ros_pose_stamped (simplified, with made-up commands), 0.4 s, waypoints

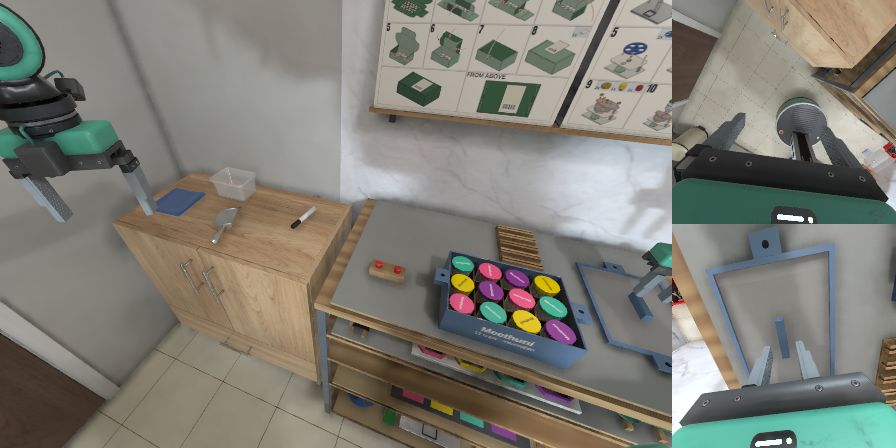R 396 -758 73, 0 0 -100, 48 88 0, 34. L 501 283 333, 0 0 -100, 0 -100 0, 110. Base. Camera 138 -13 567, 76 -10 -64, -14 -99 0
right_pose: {position: {x: 0.3957, y: -0.7580, z: 0.0731}, orientation: {x: 0.248, y: 0.969, z: -0.002, w: 0.001}}
right_gripper: {position: 0.0344}
left_pose: {position: {x: 0.5007, y: 0.2831, z: 0.3334}, orientation: {x: -1.000, y: 0.000, z: 0.001, w: 0.000}}
left_gripper: {position: 0.1100}
base: {forward: 0.0000, left: 0.0000, turn_left: 0.000}

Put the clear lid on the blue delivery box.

right_pose: {position: {x: 0.3934, y: -0.7565, z: 0.0375}, orientation: {x: 0.252, y: 0.968, z: -0.001, w: 0.000}}
right_gripper: {position: 0.0094}
left_pose: {position: {x: 0.5007, y: 0.2829, z: 0.3334}, orientation: {x: -1.000, y: 0.000, z: 0.001, w: 0.000}}
